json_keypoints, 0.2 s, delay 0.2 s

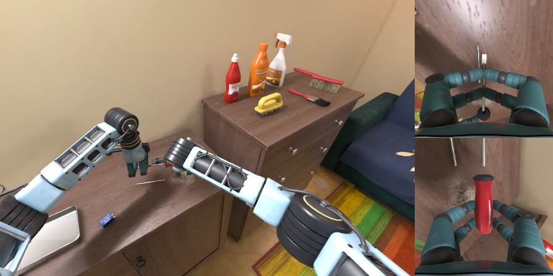R 569 197 92, 58 24 -78, 72 30 63, 23, tips 19 -19 130, 19 20 130, -19 20 130, -19 -19 130. L 518 337 77, 9 2 -100, 93 37 9, 0, tips 19 6 108, 19 -6 108, -19 -6 108, -19 6 108. Camera 139 19 571, 76 15 -63, 19 -98 0
{"right": {"points": [499.3, 168.5, 185.0, 553.9, 190.6, 78.2, 584.7, 203.3, 105.2], "thumb": [18.6, -19.3, 129.9], "index": [18.6, 19.8, 130.5], "middle": [-18.6, 19.7, 130.5], "ring": [-18.6, -19.4, 130.3]}, "left": {"points": [507.2, 334.6, 196.5, 526.9, 340.2, 77.9, 508.4, 332.8, 76.1], "thumb": [18.6, 6.3, 107.8], "index": [18.6, -6.3, 107.7], "middle": [-18.6, -6.3, 107.8], "ring": [-18.6, 6.2, 107.8]}}

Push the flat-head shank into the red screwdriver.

{"right": {"points": [499.1, 168.6, 185.2, 559.1, 192.9, 83.1, 579.3, 201.1, 100.8], "thumb": [18.6, 5.7, 117.9], "index": [18.6, -20.2, 104.5], "middle": [-18.6, -20.3, 104.5], "ring": [-18.6, 19.6, 106.3]}, "left": {"points": [510.2, 330.5, 196.2, 529.9, 336.1, 77.5, 511.3, 328.8, 75.8], "thumb": [18.6, -4.7, 97.8], "index": [18.6, 9.8, 92.7], "middle": [-18.6, 9.7, 91.8], "ring": [-18.6, -9.8, 91.8]}}
